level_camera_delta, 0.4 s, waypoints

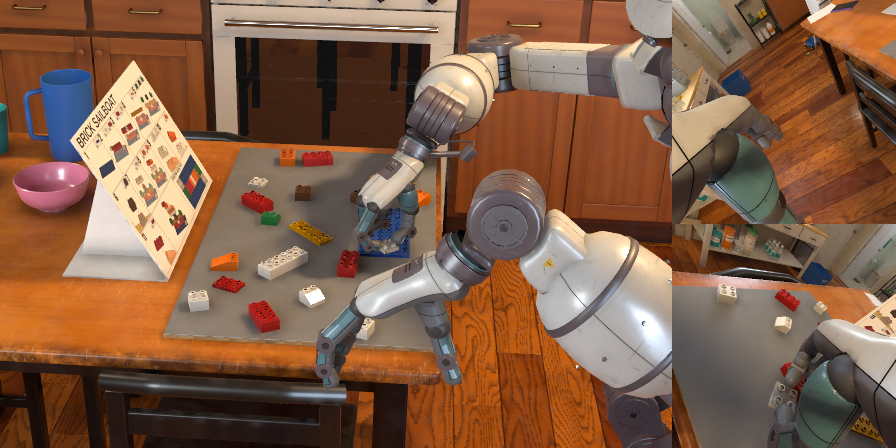R 98 919 1721, 0 100 -1, -86 0 -51, 12, tips 24 34 134, 26 80 135, 8 54 83. L 75 739 1075, 0 100 0, 100 0 -6, 119, tips 21 13 152, 30 -130 154, 6 -130 154. Base. Camera 969, 0 45 89, 100 -1 0

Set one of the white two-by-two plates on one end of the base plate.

R474500553501563501488t501508497i501493497m500502496 L500500500500500500500 B500500500
